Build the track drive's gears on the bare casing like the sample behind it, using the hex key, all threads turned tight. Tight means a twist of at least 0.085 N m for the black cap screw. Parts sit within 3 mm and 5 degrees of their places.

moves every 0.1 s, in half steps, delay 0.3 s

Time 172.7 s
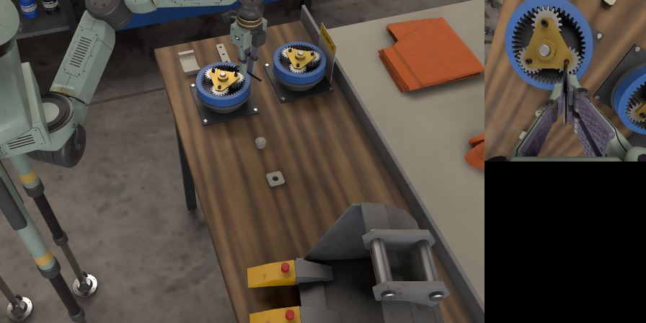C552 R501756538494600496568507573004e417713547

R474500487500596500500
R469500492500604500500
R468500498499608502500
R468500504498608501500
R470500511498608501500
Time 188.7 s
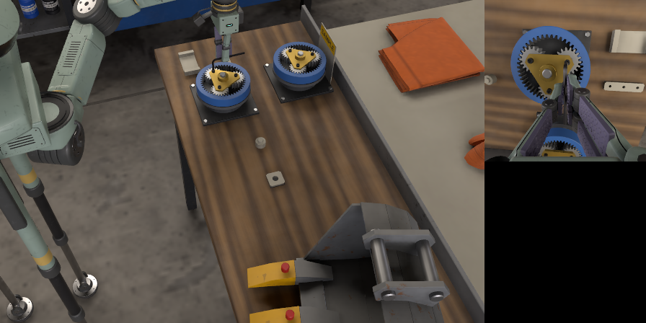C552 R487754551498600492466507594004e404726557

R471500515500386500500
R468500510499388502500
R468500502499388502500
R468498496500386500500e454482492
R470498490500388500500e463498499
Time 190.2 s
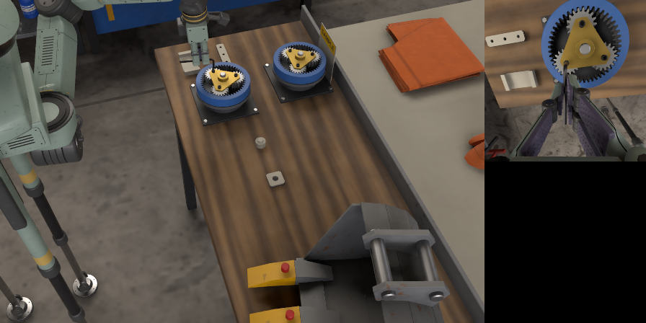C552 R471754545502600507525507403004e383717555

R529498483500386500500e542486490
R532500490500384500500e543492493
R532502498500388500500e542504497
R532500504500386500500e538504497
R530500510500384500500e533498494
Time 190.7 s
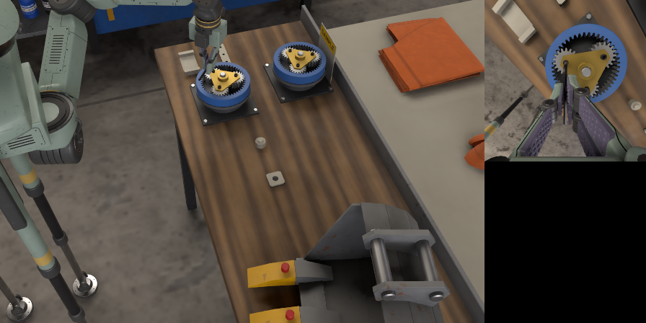C552 R477753539495600506596506472004e393713553

R527500515502386501500e526502496
R522500520502388501500e516498496
R514500518500418500500
R506500508500464500500
hold
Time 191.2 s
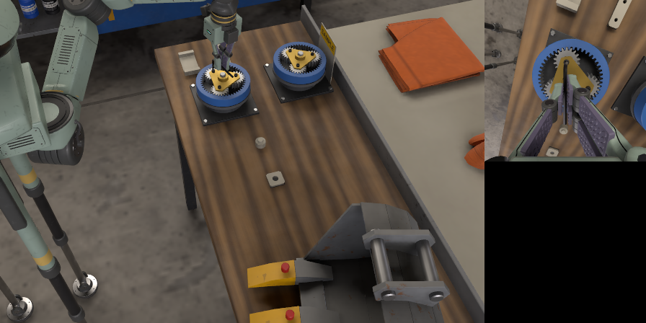C552 R485754542492600499573506568004e402713552

hold
R500502500
R500506500
R500510500
R500510500
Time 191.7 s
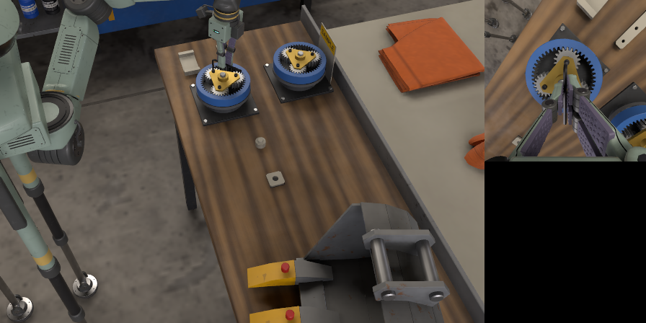C552 R486754543493600497553506585004e403712551

R499506498500508500500
R495504495500520500500
R490502489500548500500
R484502483500578500500
R475500483500600500500
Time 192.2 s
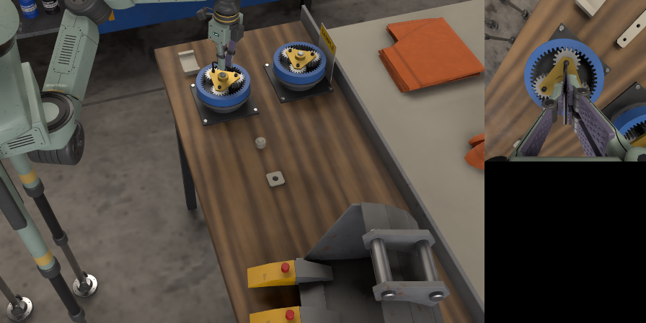C552 R486756543492600497556507582004e403713552

R471500486499612502500
R467500493498618501500e480540522
R465500501498616501500e474536520
R466500510498616501500e462518513
R469500517500618500500e460518512
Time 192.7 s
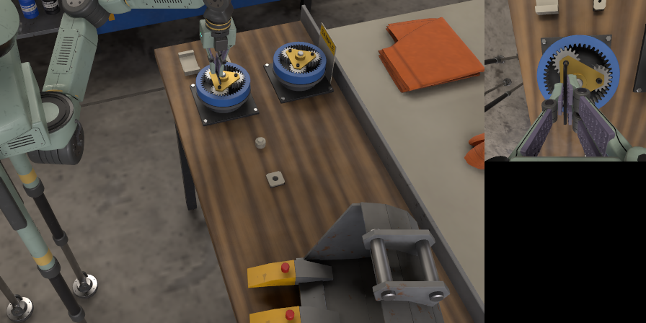C552 R480756539493600505599506514004e400718554

R473500524500618500500e455510507
R478502527500616500500e461518508
R486502531502614499500e466514505
R493502533501614498500e473518507
R501500535500614500500e485524509
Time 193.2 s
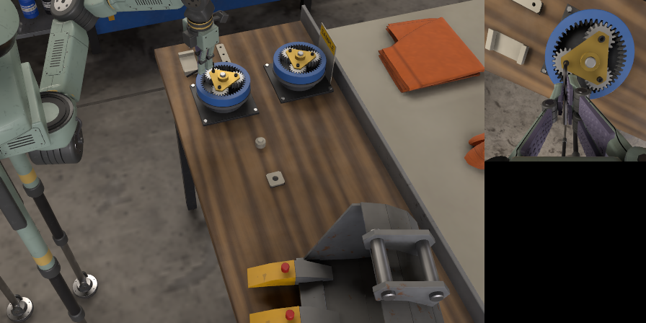C552 R472756543500600507559506419004e390724558

R507500535501614498500e491514504
R514500533501614498500e492496498
R520500528501612498500e504498499
R527500524501614496500e513496499
R530500518501616496500e525502500
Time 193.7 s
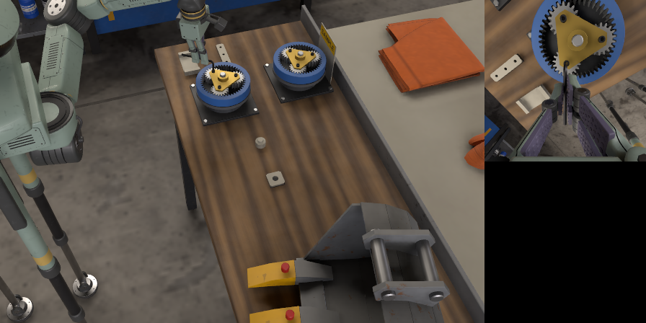C552 R471756551507600503460505409004e384729560

R534500511501618496500e532494498
R536502503501618498500e537484493
R536502497499618498500e541490494
R536500489499620498500e547496494
R532500481499618496500e543494493
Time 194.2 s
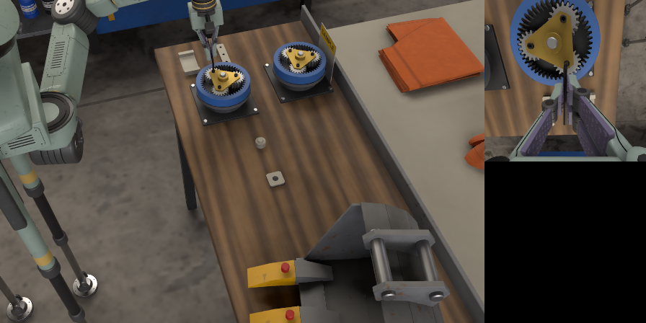C552 R478756556506600495401506490004e389728560

R527500476499616496500e541500494
R519500476499602498500
R512500478498582499500
R506494485499550498500
R502486494
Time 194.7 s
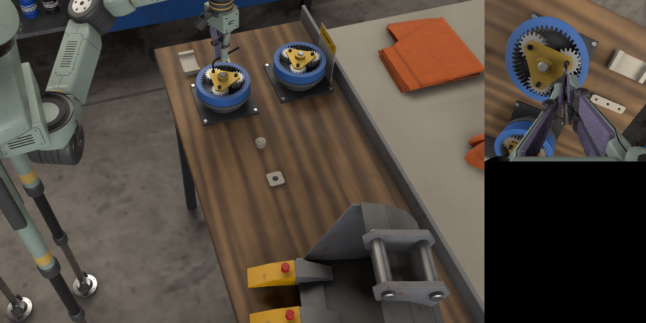C552 R485756553500600491436506577004e401726558

R496486507500470500500
R490492522501422502500
R481498526500396500500
R476500523500390500500
R471500517500386500500
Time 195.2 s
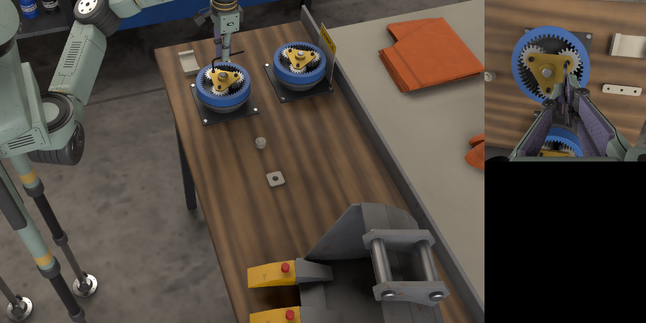C552 R486754551498600492456507589004e405727558

R470498511500388500500
R468500504499384502500
R468500496499388502500
R468500489499386502500e454484492
R471498484500388500500e471504501
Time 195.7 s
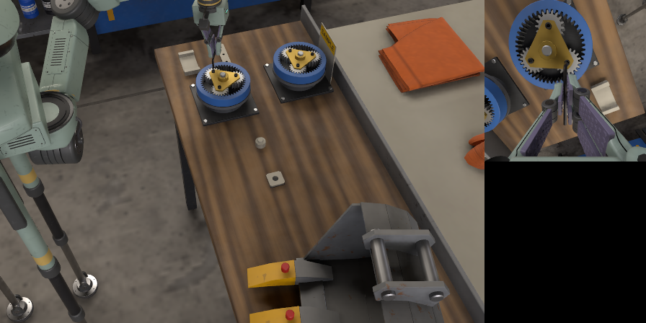C552 R479754556507600494401507509004e391722557

R476500479499386502500e481506501
R480500474499384502500e488500499
R487500472499388502500e498498499
R494500469500388500500e509496498
R500500467499388502500e519492497
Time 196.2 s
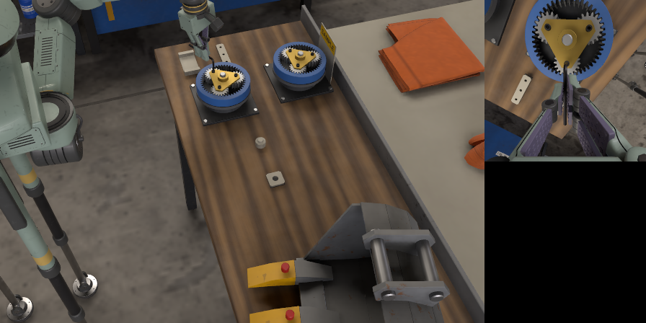C552 R472754553508600501434507425004e381718556

R507500467499384502500e530492497
R514500471499388502500e534486495
R519500474500388500500e537486493
R522500479500388500500e540484490
R527498482500386500500e543490493
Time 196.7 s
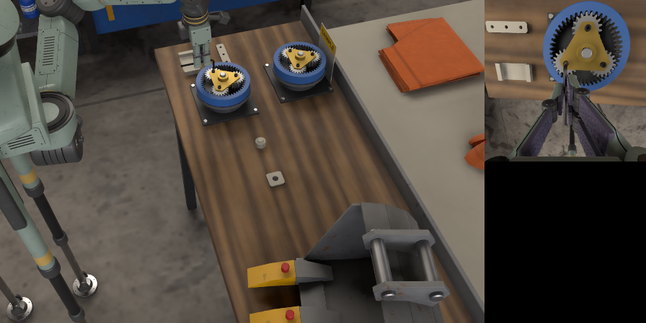C552 R472754544502600508541506409004e384717555

R530500489500388500500e546490491
R532500496500386500500e542490490
R532500504502388501500e540502496
R530500510502388501500e536506497
R529502516500386500500e525494492
